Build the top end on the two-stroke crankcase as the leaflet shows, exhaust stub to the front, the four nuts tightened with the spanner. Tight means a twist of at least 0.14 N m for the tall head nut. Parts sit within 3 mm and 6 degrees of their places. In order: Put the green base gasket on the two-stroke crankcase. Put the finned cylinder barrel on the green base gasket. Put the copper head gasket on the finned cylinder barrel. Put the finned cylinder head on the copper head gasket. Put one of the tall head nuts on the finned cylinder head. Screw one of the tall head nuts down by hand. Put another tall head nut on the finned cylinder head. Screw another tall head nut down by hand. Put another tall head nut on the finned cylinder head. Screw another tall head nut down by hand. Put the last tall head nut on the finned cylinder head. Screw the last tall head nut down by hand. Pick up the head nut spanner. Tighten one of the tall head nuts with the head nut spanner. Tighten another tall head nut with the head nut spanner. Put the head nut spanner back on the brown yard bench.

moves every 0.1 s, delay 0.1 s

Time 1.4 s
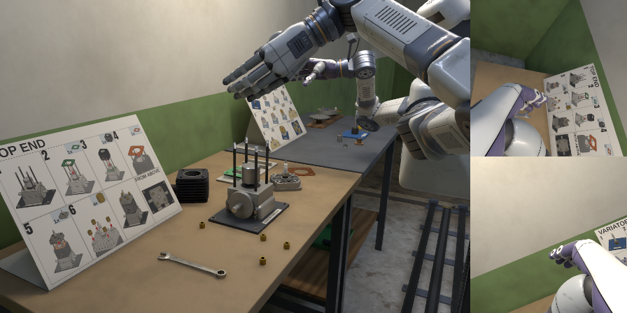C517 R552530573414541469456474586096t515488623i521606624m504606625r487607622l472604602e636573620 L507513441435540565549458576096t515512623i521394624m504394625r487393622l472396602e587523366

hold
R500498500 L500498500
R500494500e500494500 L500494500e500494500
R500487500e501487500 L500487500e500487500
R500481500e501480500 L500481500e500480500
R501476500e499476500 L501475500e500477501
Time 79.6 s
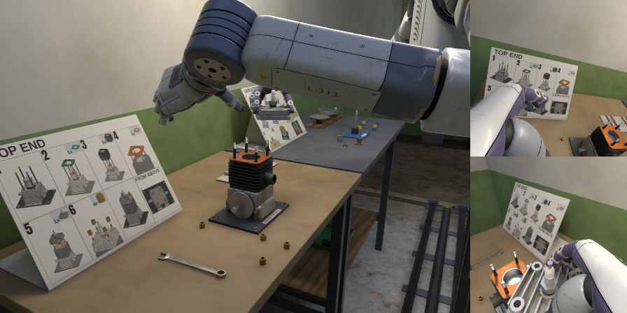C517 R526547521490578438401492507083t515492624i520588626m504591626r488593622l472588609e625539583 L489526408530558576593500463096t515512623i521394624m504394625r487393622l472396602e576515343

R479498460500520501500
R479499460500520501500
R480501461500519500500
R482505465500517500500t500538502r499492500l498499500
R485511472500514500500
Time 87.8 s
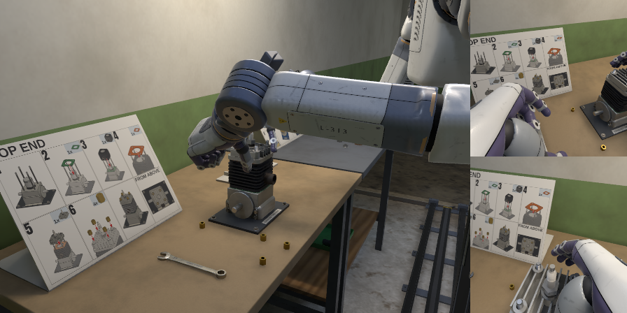C517 R511563494467582454414493550096t513476616i521619617m504615621r487613618l471612596e614559546 L500558418526584547582507443031t515486625i516423626m506457575r490460566l479461560e581522345

R506467515496496500500t500504502i500495502l501500501 L518547518486509511500t500491500i500511500
R511476531493493501500m500499500 L519548519486509510500t500491500i500505500
R515489544491491502500t501500500m500499500e527484552 L519548519486509510500t500498499i500504499m500500499
R518499553489489502500t501500500i500499501e540478561 L518547519486510511500t501487497i502516496m500500497r500499498l500499498
R518501554488488503500e542471561 L518547518486510511500t500496499i500504499m500500499r500499500l500500499
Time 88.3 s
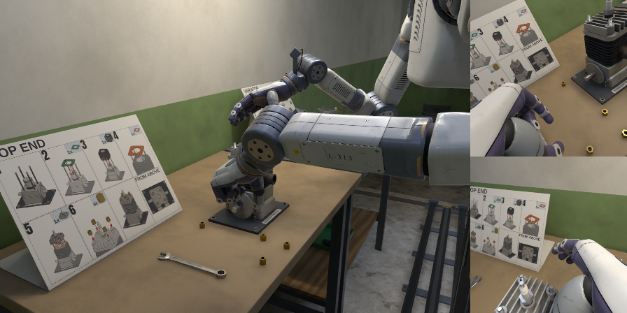C517 R517554510472575440408497539096t515480619i521614619m504615621r487615617l472612597e621553565 L509582425515596522570505429013t515474624i516437624m506457574r490460566l479461560e583528349

R518502552487489503500 L517545517487509510500t501486497i501511497m500500498r500499498l500500498
R516501549488490502500 L516543516488508510500t500502501i499495501m500500501r500500501l500500501
R514501544489491501500 L514537513489507508500t499504502i498493502m500500502
R512500537491492501500 L511529510491505506500t499507502m500500502
R509501529493494500500 L506517506495503504500i499495501
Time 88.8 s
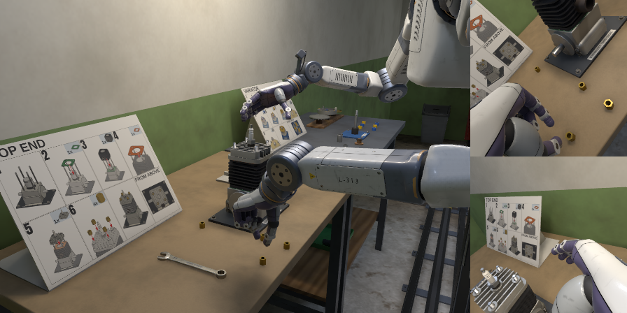C517 R526554532481561423403499523096t515480619i521614620m504615621r487615618l472612597e637535588 L516602432502600502559500419010t515472624i515436625m506457574r490460566l478461560e586538356

R507501522494496500500
R504501511496497500500
R502500503
hold
hold
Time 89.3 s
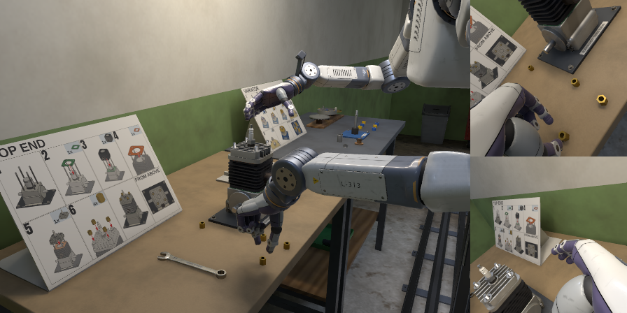C517 R528554538484557419402500519096t515480619i521614620m504615621r487615617l472612597e640531591 L517604433500600500558500419012t515473624i515434625m506457574r490460566l478461560e587539357

R500500500
L500505500
L500515500
L500521500
L499521500500499500500
L500515500
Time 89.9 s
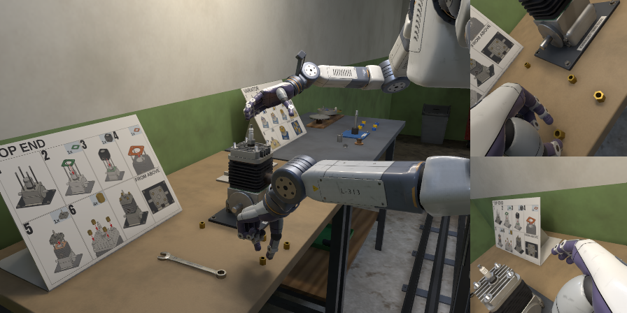C517 R528554538484557419402500519096t515480619i521614620m504615621r487615618l472612597e640531591 L517610432500600500558500419012t515473624i515434625m506457574r490460566l478461560e587541359

hold
hold
hold
Lt500495500i500504500
hold
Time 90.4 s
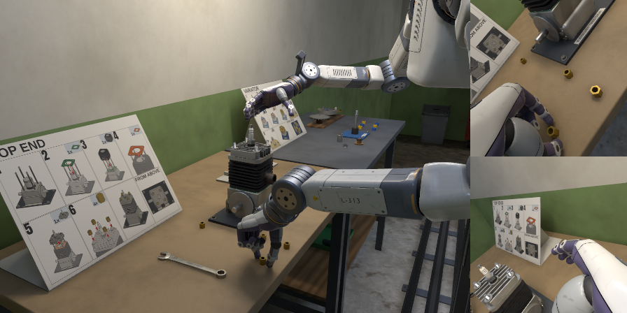C517 R528554538484557419402500519096t515480619i521614620m504615621r487615618l472612597e640531590 L517613433500600500559500419011t515472624i515435625m506457574r490460566l478461560e588541359

Lt500495500i500504500
Lt500496500i501504500
Lt500496500i501504500
Lt500496500i501504500
Lt500500499i500501500
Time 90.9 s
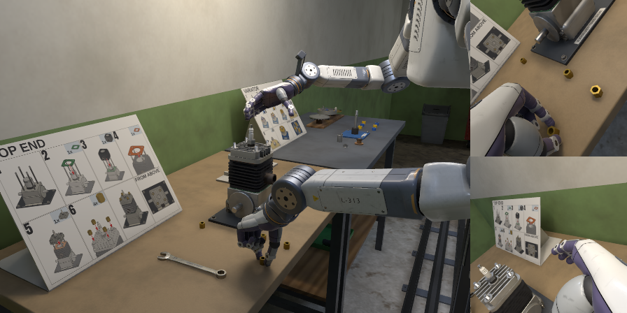C517 R528554538484557419402500519096t515480619i521614620m504615621r487615617l472612597e640531590 L517613432500600500559500419002t515466625i516440626m506457574r490460566l478461560e588541359

Lt500495498i500505498m500500499r500500499l501500499
Lt501490497i501510497m500500497r500500497l501500497
Lt501487496i502512496
Lm500500497r500500497
Li502512496m500500497r500500497l501500498
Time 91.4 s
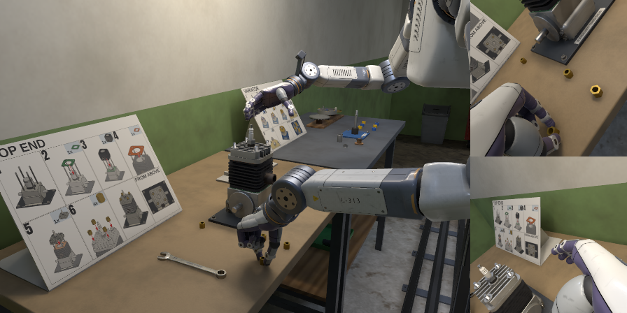C517 R528554538484557419402500519096t515480619i521614620m504615621r487615618l472612597e640531590 L517613432500600500559500419001t515464624i516441625m506456571r490460563l479461557e588541359

Lm500500497l501499498
Lm500500497r500500497l501499498
Lm500500497r500500497l500500498
hold
L500494500m500500497r500499497l500500498
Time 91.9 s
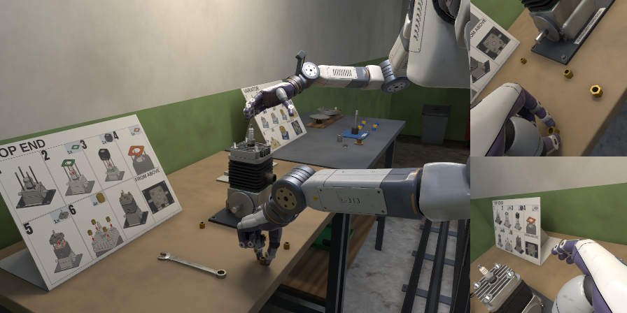C517 R528554538484557419402500519096t515480619i521614620m504615621r487615618l472612597e640531590 L517613432500600500559500419001t515464624i516442625m507456567r490460559l479460554e588541359

L499484501
L498472503m500500497l500499498
L498460508
L497452512m500499498r499499499l500499499
L496448515500501500500e488496500
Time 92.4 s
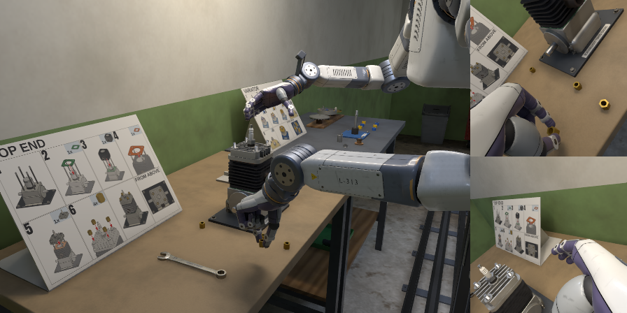C517 R528554538484557419402500519096t515480619i521614620m504615621r487615618l472612597e640531590 L516597435500600500559500419001t515464624i516442625m507456563r490459557l478459551e585538357

L495447517
L495447518
L495447518
L496448518
L495448519500501499500
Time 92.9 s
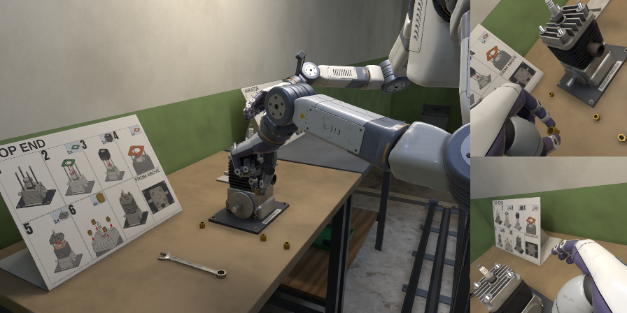C517 R528554538484557419402500519096t515480619i521614620m504615621r487615618l472612597e640531590 L514571444500600500558500419001t515464624i516442625m507455563r490458556l478459551e575537359

L494449521
L492456528500501500500
L490469539
L488482548500501500500
L486493553
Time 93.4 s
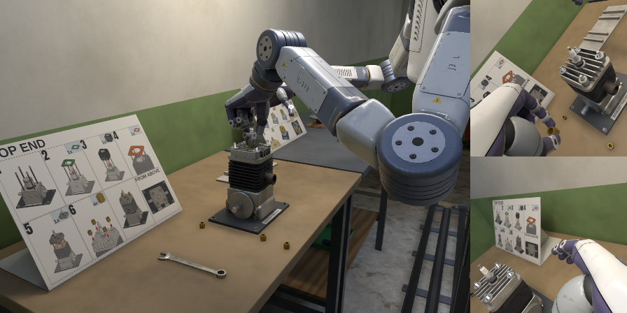C517 R528554538484557419402500519096t515480619i521614620m504615621r487615617l472612597e640531590 L510552460500600500557500418001t515464624i516442625m507455563r490458556l478459551e557539375

L486502554
L487508553
L488512548500501500500
L489514541
L491513532
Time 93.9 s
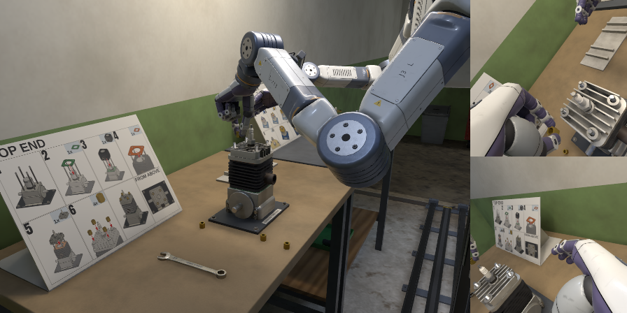C517 R528554538484557419402500519096t515480619i521614620m504615621r487615618l472612597e640531590 L504556485501600499556499417001t515464624i516442625m507455563r490458556l478459551e547542398

L493511525
L496507516
hold
hold
L500500500
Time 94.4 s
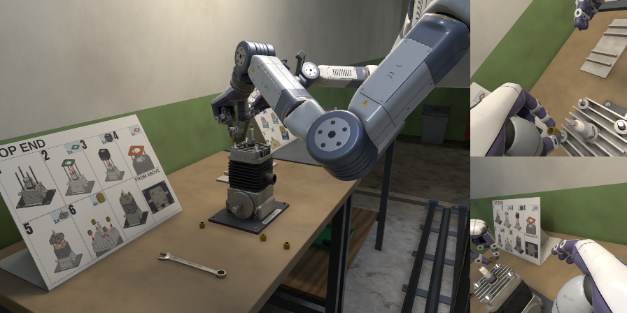C517 R528554538484557419402500519096t515480619i521614620m504615621r487615617l472612597e640531590 L502559493500600500556499417001t515464624i516442625m507455563r490458556l478459551e546543404

Lt503489497r500499499
hold
L500502499502500501500
L500503499503500502500
L501504498503500503500
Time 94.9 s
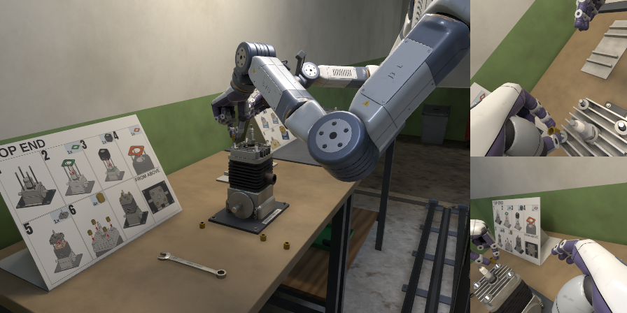C517 R528554538484557419402500519096t515480619i521614620m504615621r487615618l472612597e640531590 L502559493499600502556502417001t516465624i516442625m507455563r490457556l478459551e547544403

L501503499503500503500t501488496
L500504499
L500505500
L500505500
L500505501
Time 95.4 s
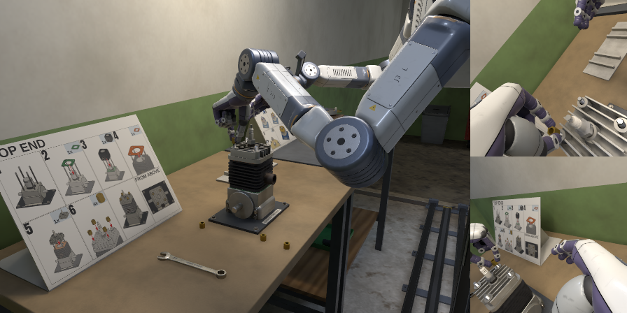C517 R528554538484557419402500519096t515480619i521614620m504615621r487615617l472612597e640531590 L502561492497600504556505417001t516465624i516442625m507455563r490457556l478459551e550545401

L500505500
L500505500
L500504500
hold
L500500500t500489496
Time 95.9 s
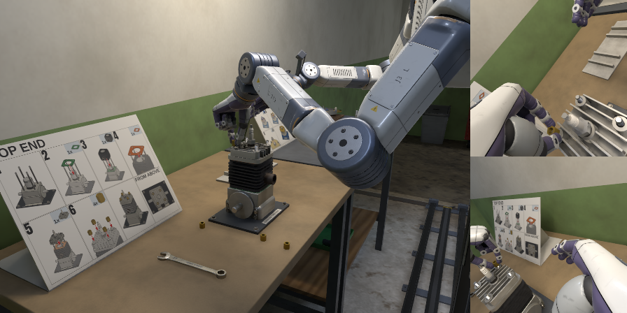C517 R528554538484557419402500519096t515480619i521614620m504615621r487615618l472612597e640531590 L502563492496600505556506417001t516464624i516442625m507455563r490457556l478459551e550545401

hold
hold
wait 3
Lt501495498i501505498m500500501r500500501l500500501
Lt500504500i500496500m500500502r500501502l500501502
Lt500505500i500495500m500500503
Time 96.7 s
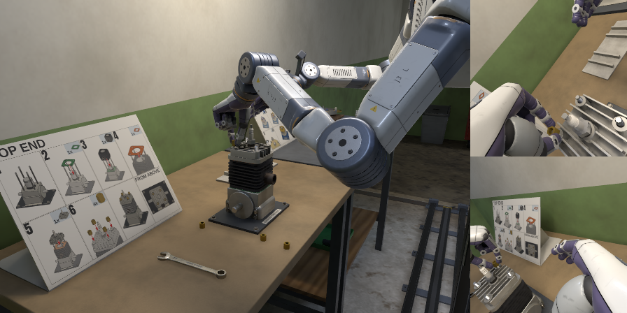C517 R528554538484557419402500519096t515480619i521614620m504615621r487615618l472612597e640531590 L502563492497600504556506417002t516465624i516441625m507455564r490458557l478459552e550545401

Lm500500503r500501502l501501502
Lt501502500i499498500r500500502l501500502
Lm500500502
Lt501499500i499501500r500500502
Lt501495499i501506499m500500502l500500501
Lt501489498i502512498
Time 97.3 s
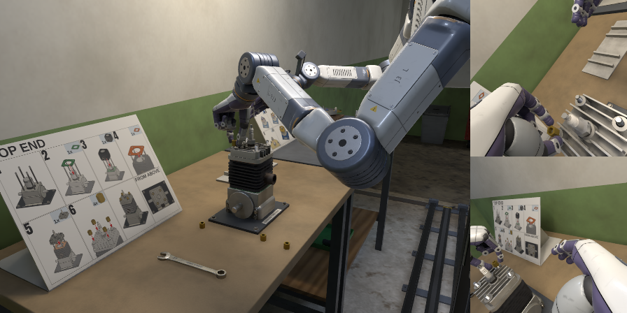C517 R528554538484557419402500519096t515480619i521614620m504615621r487615617l472612597e640531590 L502563492497600504556506417006t517468624i515438625m507455568r490459560l478460555e550545401

Lt500486497i502514497
Lt498488498i502513497
Lt497488497l501500501
Lr500500501
Lt498488496i503513495m500500501
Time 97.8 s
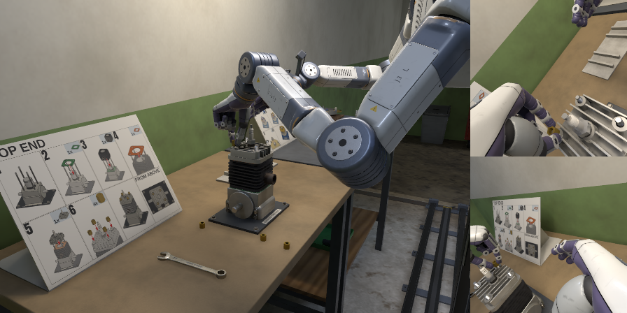C517 R528554538484557419402500519096t515480619i521614620m504615621r487615618l472612597e640531590 L502563492497600504556506417001t515464624i517441626m507455569r490459561l479460556e550545401

Lt498487496
Lt498486496i503513495
Li502513496
Lt500485497i502513496
hold
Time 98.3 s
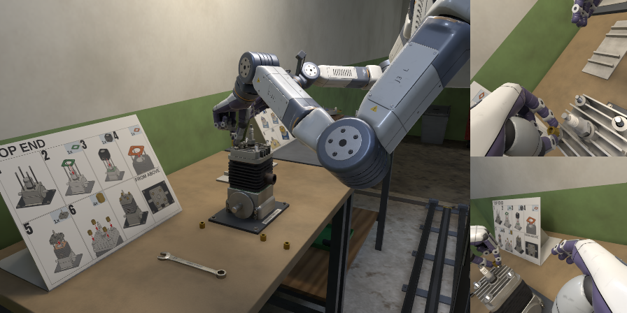C517 R528554538484557419402500519096t515480619i521614620m504615621r487615618l472612597e640531590 L502563492497600504556506417000t510463624i522444626m507455569r490459562l479460556e550545401

Lt497497500i503502500
Lt496500500i504498500
Lt496502500
Lt500504499i500496499
Lt506506500i495494500
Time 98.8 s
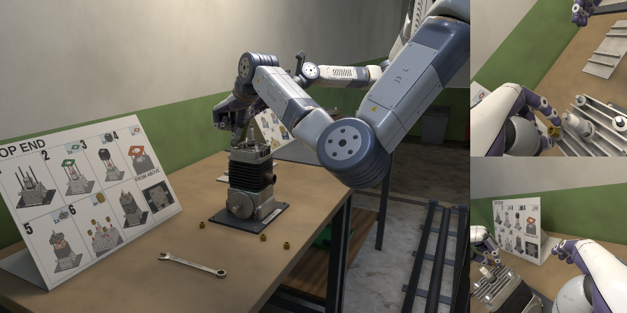C517 R528554538484557419402500519096t515480619i521614620m504615621r487615618l472612597e640531590 L502563492497600504556506417000t504463624i527443625m507455569r490459562l479460556e550545401

Lt510506500i490494500
Lt511504500i490496500
Lt507498499i494502499
Lt504492498i499509498
Lt501487497i501514497
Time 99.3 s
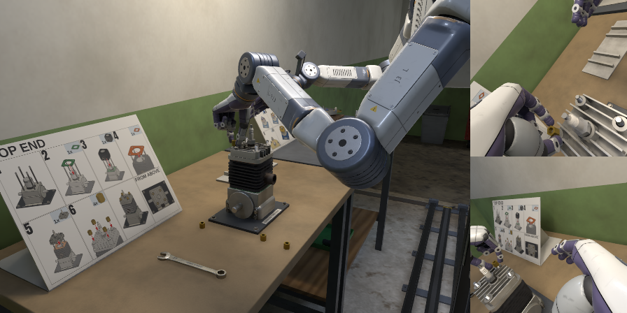C517 R528554538484557419402500519096t515480619i521614620m504615621r487615618l472612597e640531590 L502563492497600504556506417003t517466623i516440625m507455569r490459562l479460556e550545401

Lt498488497i502513497
hold
Lt498488497i503512496
hold
Lt499487497i503513496
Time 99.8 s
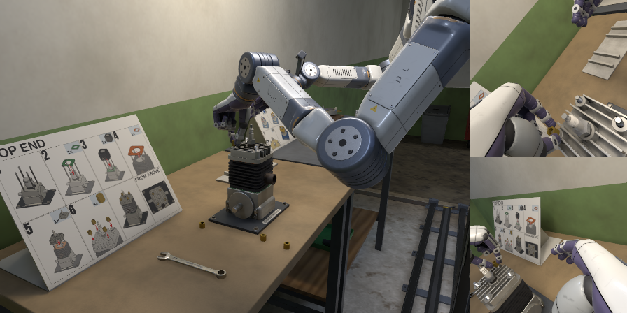C517 R528554538484557419402500519096t515480619i521614620m504615621r487615618l472612597e640531590 L502563492497600504556506417001t514464624i517442625m507455570r490459562l479460556e550545401

Lt499486496i503513496
hold
Lt501486497i502513496
Lt502486497i500513496
Lt497497500i502502500
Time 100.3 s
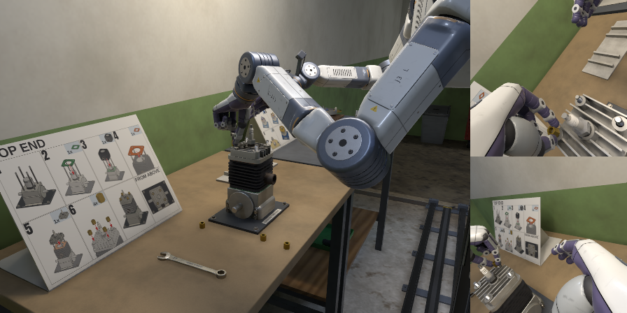C517 R528554538484557419402500519096t515480619i521614620m504615621r487615617l472612597e640531590 L502563492497600504556506417000t509463624i524445626m507455570r490459562l479460556e550545401

Lt496499500i503499500
Lt495501499i504498499
Lt498502499i502497499
Lt503505500i497494500
Lt510506500i492494500
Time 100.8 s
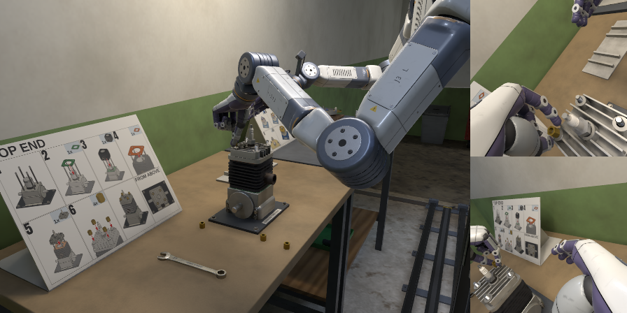C517 R528554538484557419402500519096t515480619i521614620m504615621r487615618l472612597e640531590 L502563492497600504556506417001t505464624i526441625m507455570r490459562l479460556e550545401

Lt512505500i489495500
Lt509501500i492500500
Lt505495499i497506499
Lt502488498i501512498
Lt501486497i502514497
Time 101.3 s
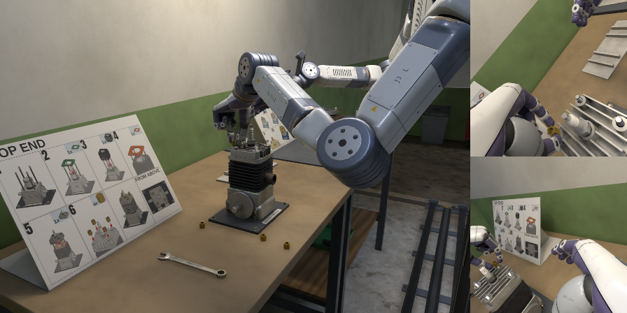C517 R528554538484557419402500519096t515480619i521614620m504615621r487615618l472612597e640531590 L502563492497600504556506417002t517465624i516440625m507455570r490459562l479460556e550545401

Lt498488497
Li502513496
Lt497488496i503513495
hold
Lt498487496i503513495
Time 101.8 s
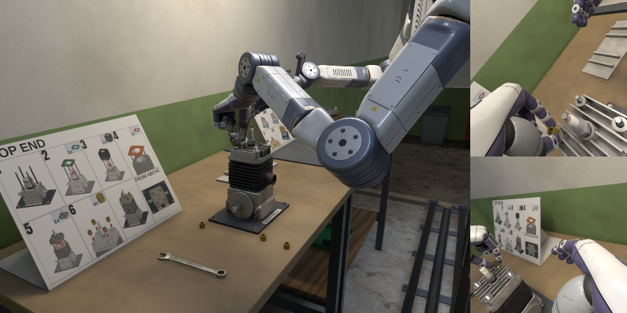C517 R528554538484557419402500519096t515480619i521614620m504615621r487615618l472612597e640531590 L502563493497600504556506417001t513464624i518442625m507455570r490459562l479460556e550545401

Lt500486496i503513496
hold
Lt501485497
Li500513496
Lt496498500i503501500
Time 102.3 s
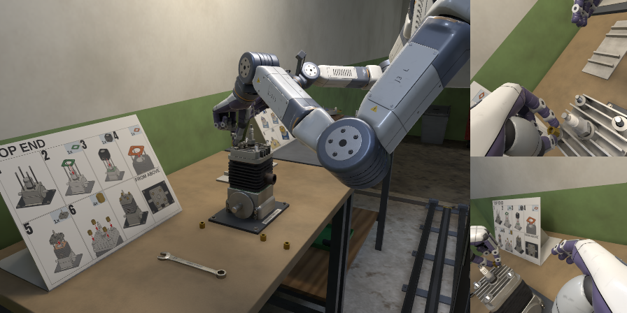C517 R528554538484557419402500519096t515480619i521614620m504615621r487615618l472612597e640531590 L502563492497600504556506417000t509462624i523444626m507455570r490459562l479460556e550545401

Lt495500499i505499499
Lt496502499i503497499
Lt501504500i500495500
Lt507506500i494494500
Lt512506500i490495500
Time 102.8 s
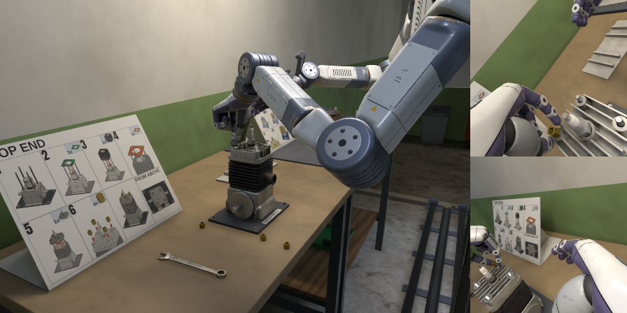C517 R528554538484557419402500519096t515480619i521614620m504615621r487615618l472612597e640531590 L502563492497600504556506417002t507465624i525440625m507455570r490459562l479460556e550545401

Lt510503500i490498500
Lt506497499i495503500
Lt502490498i499510498
Lt501486497i502514497
Lt498488497i502513496
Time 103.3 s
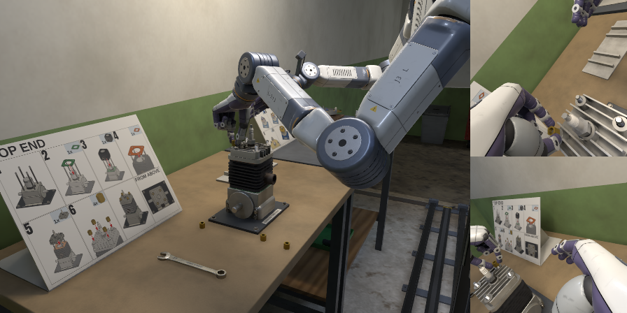C517 R528554538484557419402500519096t515480619i521614620m504615621r487615618l472612597e640531590 L502563492497600504556506417001t517465624i516441625m507455570r490459562l479460556e550545401

hold
Lt498488497
Li503513496
Lt499487496i504513496
Lt499486496
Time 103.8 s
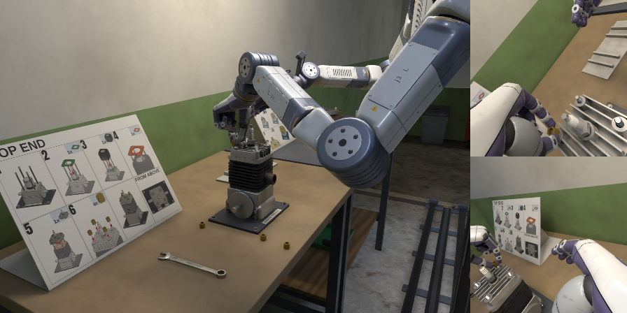C517 R528554538484557419402500519096t515480619i521614620m504615621r487615617l472612597e640531590 L502563492497600504556506417001t513464624i518442626m507455570r490459562l479460556e550545401

Li503513496
Lt501486497i501513496
Lt502486497
Lt498497500i502501500
Lt496500500i504499500
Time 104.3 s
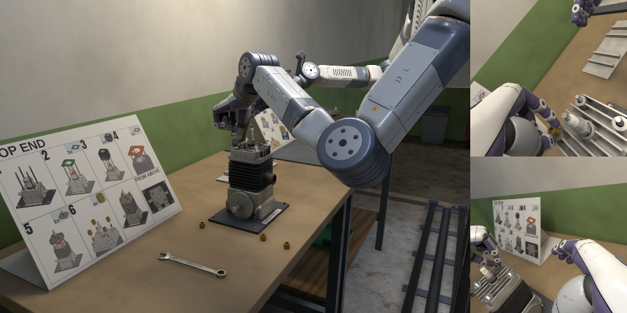C517 R528554538484557419402500519096t515480619i521614620m504615621r487615618l472612597e640531590 L502563492497600504556506417000t507462624i524445626m507455570r490459562l479460556e550545401

Lt496501500i505498500
Lt499503499i501496499
Lt505505500i496494500
Lt510506500i490494500
Lt511505500i489496500
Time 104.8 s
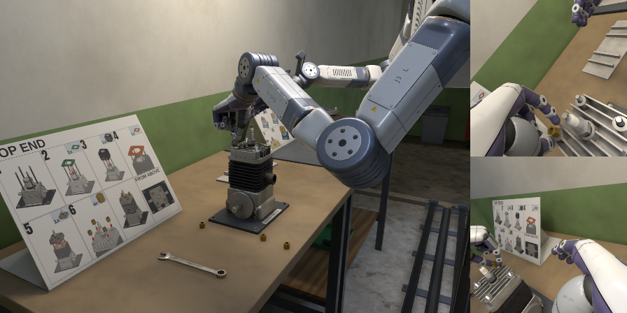C517 R528554538484557419402500519096t515480619i521614620m504615621r487615618l472612597e640531590 L502563492497600504556506417004t509467624i523439626m507455570r490459562l479460556e550545401

Lt508500499i493501499
Lt504493498i498507498
Lt501487497i501513497
Lt501487497i502514497
Lt498489497
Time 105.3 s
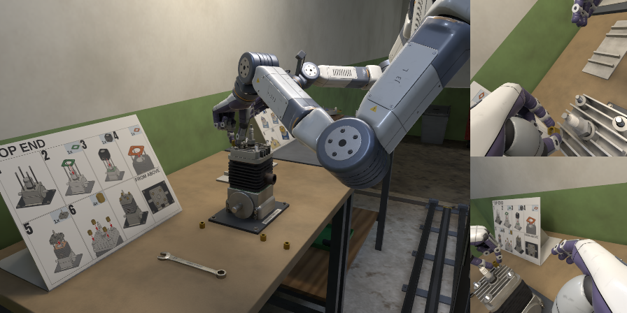C517 R528554538484557419402500519096t515480619i521614620m504615621r487615618l472612597e640531590 L502563492497600504556506417001t517465623i516441625m507455570r490459562l479460556e550545401

L500501500t498488497
L500501500t497488497i503513496
Lt498487497i504513496
Lt499486496
Lt500486496
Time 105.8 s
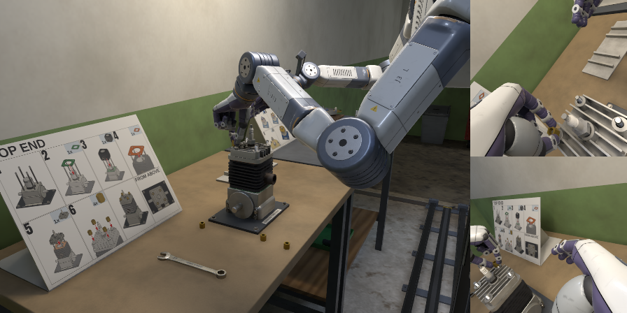C517 R528554538484557419402500519096t515480619i521614620m504615621r487615617l472612597e640531590 L502563492497600505556506417000t512464624i520443626m507455570r490459562l479460556e550545401

Lt501486497i501513496
Lt502486497i501513496
hold
Lt496498499i503500499
Lt495501499i505498499
